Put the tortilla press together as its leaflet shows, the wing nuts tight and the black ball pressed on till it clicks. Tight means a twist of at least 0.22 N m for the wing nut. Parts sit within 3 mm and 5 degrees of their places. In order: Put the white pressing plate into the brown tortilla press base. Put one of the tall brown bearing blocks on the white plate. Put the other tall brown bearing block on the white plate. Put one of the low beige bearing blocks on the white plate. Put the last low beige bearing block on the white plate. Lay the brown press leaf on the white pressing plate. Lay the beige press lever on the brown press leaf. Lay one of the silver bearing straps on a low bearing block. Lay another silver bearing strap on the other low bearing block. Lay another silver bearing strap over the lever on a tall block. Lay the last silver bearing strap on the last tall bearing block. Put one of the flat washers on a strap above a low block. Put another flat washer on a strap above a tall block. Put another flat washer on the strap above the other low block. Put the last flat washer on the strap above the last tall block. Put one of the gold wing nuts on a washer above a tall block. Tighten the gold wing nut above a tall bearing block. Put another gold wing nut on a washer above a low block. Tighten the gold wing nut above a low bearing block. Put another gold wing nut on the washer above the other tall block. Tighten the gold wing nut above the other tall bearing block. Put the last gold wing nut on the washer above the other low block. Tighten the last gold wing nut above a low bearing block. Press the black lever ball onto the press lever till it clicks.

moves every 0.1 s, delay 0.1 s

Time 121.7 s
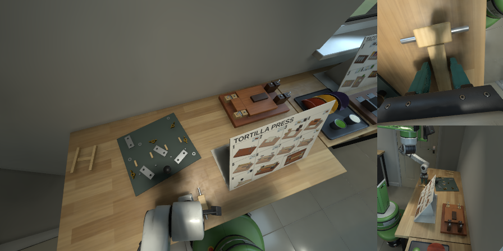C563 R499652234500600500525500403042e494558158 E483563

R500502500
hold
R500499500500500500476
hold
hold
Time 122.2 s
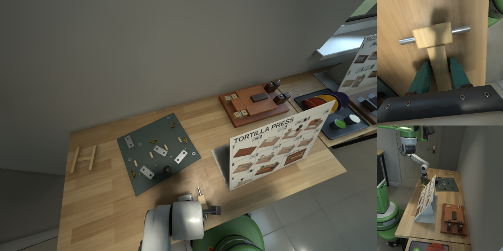C563 R499653234500600500525500403042e494559159 E483563

hold
hold
hold
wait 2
R500491500
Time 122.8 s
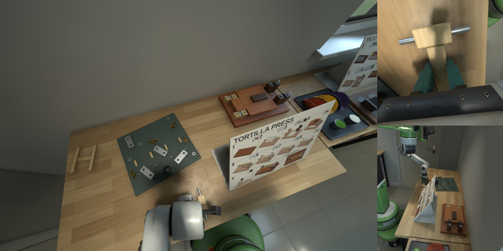C563 R499653234500600500525500403029e494559159 E483563

R500480501
R500469507e490484502
R501464516
R500472532
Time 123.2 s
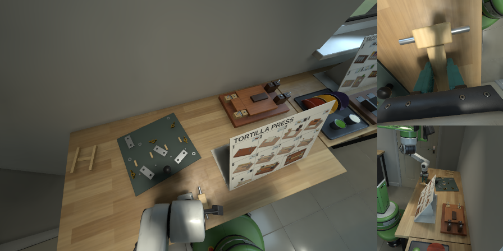C563 R499644236500600500525500403029e492555158 E483563

R501485546
R501493554
R501495555e474520555
R501495555500500500500
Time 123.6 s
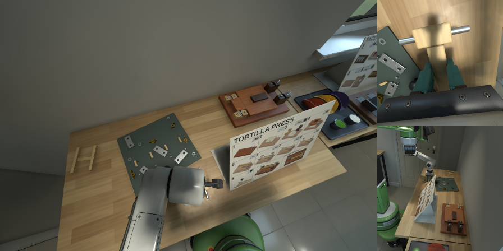C563 R499638255500600500525500403029e482560173 E483563

R501495555
R501495555
R501495554e489510556
R504495554e492507556
